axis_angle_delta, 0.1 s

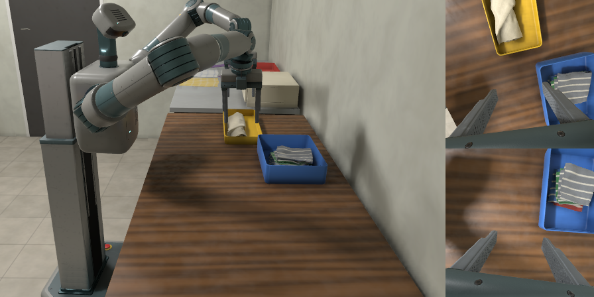R 530 -153 247, 4 16 -99, 100 -2 4, 90. L 531 178 247, 4 -9 -99, 100 -2 5, 90. Base. Camera 494 -1491 676, -2 93 -37, 100 3 2

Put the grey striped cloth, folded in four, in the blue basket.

right position: -2.6 -1.8 0.5; rotation: -0.39 0.92 0.08 0.5
left position: -2.6 1.1 0.6; rotation: -0.03 1.00 -0.06 0.5
base: 0.0 0.0 0.0
